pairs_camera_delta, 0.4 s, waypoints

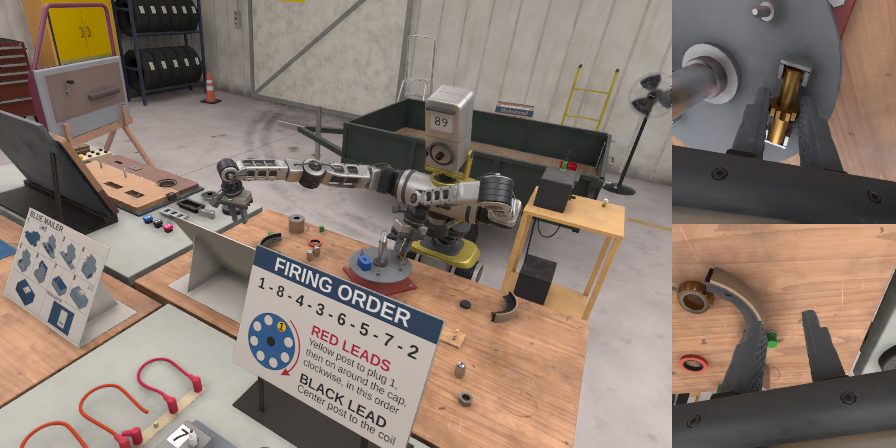R -340 -18 1519, 3 74 67, -94 -21 27, 30. L 218 105 1479, -30 88 36, 87 10 48, 23. Base. Camera 865, 6 -88 -47

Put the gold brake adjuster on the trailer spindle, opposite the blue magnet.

R: position x=+62 y=+52 z=+63 rotation rx=+0.8 ry=-12.1 rz=-6.6 | L: position x=+0 y=+1 z=+0 rotation rx=+0.0 ry=+0.2 rz=-0.3 grip=-23 | base forward=+0 left=+0 turn_left=+0.0
